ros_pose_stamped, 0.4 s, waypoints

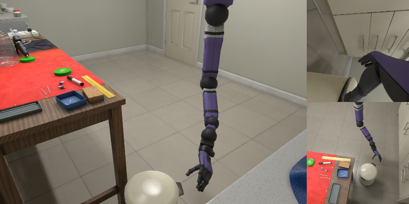R 389 313 394, 76 -10 -64, 26 95 15, 93, tips 15 -10 122, 21 103 119, 4 105 123, -13 105 119, -28 102 98. Camera 958 783 1187, -51 -72 -47, -81 58 0
pose: {position: {x: 0.3892, y: 0.3129, z: 0.3935}, orientation: {x: 0.150, y: 0.892, z: 0.013, w: 0.426}}
gripper: {position: 0.0931}
thumb: {thumb_x: 0.0148, thumb_y: -0.0098, thumb_z: 0.1220}
index: {index_x: 0.0213, index_y: 0.1034, index_z: 0.1191}
middle: {middle_x: 0.0040, middle_y: 0.1051, middle_z: 0.1229}
ring: {ring_x: -0.0125, ring_y: 0.1054, ring_z: 0.1195}
little: {little_x: -0.0284, little_y: 0.1015, little_z: 0.0984}

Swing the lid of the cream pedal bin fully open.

pose: {position: {x: 0.4216, y: 0.3380, z: 0.3553}, orientation: {x: 0.147, y: 0.893, z: 0.016, w: 0.426}}
thumb: {thumb_x: 0.0148, thumb_y: -0.0097, thumb_z: 0.1220}
